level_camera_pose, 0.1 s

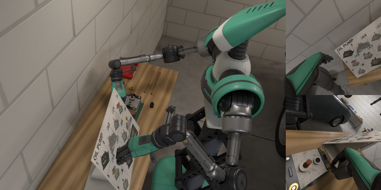R -10 1046 1072, -1 100 -1, 33 -1 -94, 0, tips 13 46 120, 17 53 123, 7 44 66, -10 40 58, -21 40 53. L 65 791 553, 0 100 0, 100 0 -9, 96, tips 15 12 123, 21 -106 124, 4 -106 125, -13 -107 122, -28 -104 102. Base. Camera 1132, 7 67 74, 99 -11 0
R497762518499600499533499406000t500500500i500500500m500500500r500500500l500500500 L516698388500600500600500491096t500500500i500500500m500500500r500500500l500500500 B500500500

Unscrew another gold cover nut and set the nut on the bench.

R500762518500600500564500423000t503503499i501492496r500501500 L517697388500600500600500491096 B499500500
